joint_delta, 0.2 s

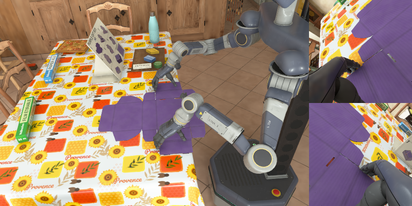R joints 53 60 -76 103 42 -85 39, 509 -210 780, -10 0 -99, 99 0 -10, 96, tips 15 -12 123, 21 106 124, 4 106 125, -13 107 122, -28 104 102. L joints 52 60 -76 103 42 -85 40, 510 207 780, -11 0 -99, -99 1 11, 96, tips 15 12 123, 21 -106 124, 4 -107 125, -13 -107 122, -28 -104 102. Torso joints 429. Base. Camera 536 952 1593, 3 -78 -62, -100 3 -8

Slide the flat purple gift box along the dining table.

R512491493519507479503492t500500500i500500500m501492502 L515492494519508480501500t500500500i500500500m500508502 B500500500
